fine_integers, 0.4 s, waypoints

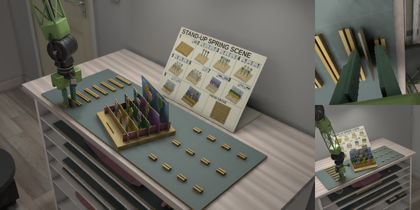R 731 -21 20, 0 0 -100, -46 -89 0, 24. Base. Camera 1442 -1122 806, -25 81 -53, 95 30 1
73112,-2130,2021,30517,-7405,22,2400,0,0,0

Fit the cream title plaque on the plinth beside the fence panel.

73109,-2129,2047,30517,-7405,32,82,-7,7,0
